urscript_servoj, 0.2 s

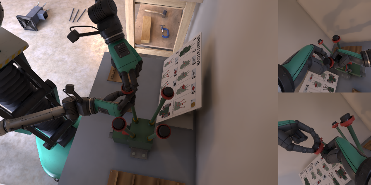R joints 18 1 -60 74 74 23 24, 454 223 343, 29 96 -2, 94 -28 17, 0, tips 17 46 121, 25 53 126, 5 41 118, -10 43 56, -22 42 51. L joints 97 80 -114 129 46 -36 45, 439 212 400, 19 -7 -98, -88 42 -20, 20, tips 15 -30 124, 25 -65 126, 6 -65 125, -10 -42 56, -22 -42 51. Torso joints 451. Base. Camera 633 -29 883, -26 42 -87, 84 55 2
servoj([0.3164, 0.0192, -1.0411, 1.2957, 1.2959, 0.3998, 0.4154]) # right
rq_move(255) # right
set_thumb([0.017, 0.046, 0.121]) # right
set_index([0.025, 0.053, 0.126]) # right
set_middle([0.005, 0.041, 0.118]) # right
set_ring([-0.010, 0.043, 0.056]) # right
set_little([-0.022, 0.042, 0.051]) # right
servoj([1.6954, 1.3945, -1.9843, 2.2523, 0.8069, -0.6248, 0.7810]) # left
rq_move(201) # left
set_thumb([0.015, -0.030, 0.124]) # left
set_index([0.025, -0.065, 0.126]) # left
set_middle([0.006, -0.065, 0.125]) # left
set_ring([-0.010, -0.042, 0.056]) # left
set_little([-0.022, -0.042, 0.051]) # left
set_torso([0.451])
set_base([0.000, 0.000, 0.0000])

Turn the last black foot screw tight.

servoj([0.3063, 0.0472, -1.0394, 1.3244, 1.2934, 0.4044, 0.4176]) # right
set_thumb([0.021, 0.079, 0.100]) # right
set_index([0.016, 0.027, 0.114]) # right
set_middle([0.005, 0.036, 0.114]) # right
set_ring([-0.010, 0.044, 0.055]) # right
set_little([-0.021, 0.042, 0.051]) # right
servoj([1.6788, 1.3832, -1.9654, 2.2759, 0.7285, -0.6903, 0.9173]) # left
rq_move(235) # left
set_ring([-0.010, -0.041, 0.057]) # left
set_little([-0.022, -0.041, 0.052]) # left
set_base([0.000, 0.000, -0.0001])
